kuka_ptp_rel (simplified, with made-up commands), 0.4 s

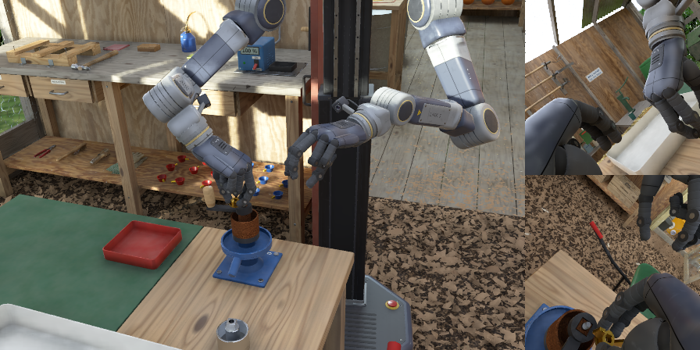R joints 40 61 -59 68 84 -89 -65, 542 -187 187, 0 0 -100, 12 99 0, 9, tips 15 33 124, 24 56 125, 6 59 126, -10 42 56, -22 42 51. L joints 31 35 -66 98 34 -33 -1, 557 -49 252, 47 -44 -77, -55 53 -64, 41, tips 15 -19 124, 24 -75 126, 7 -75 125, -10 -40 66, -21 -39 60. Torso joints 699. Base. Camera 1428 67 723, -86 -19 -47, -19 98 -5

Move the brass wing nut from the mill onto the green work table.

R: PTP_REL {A1 -0.62, A2 -1.09, A3 0.95, A4 -15.04, A5 -2.53, A6 10.21, A7 -3.14}
R: GRIP(0.2)
R: SET_thumb({thumb_x -0.3, thumb_y 1.7, thumb_z -0.3})
R: SET_middle({middle_x -0.5, middle_y -1.7, middle_z 0.1})
L: PTP_REL {A1 -23.16, A2 2.57, A3 11.80, A4 -2.08, A5 -24.88, A6 -21.85, A7 25.57}
L: GRIP(41.5)
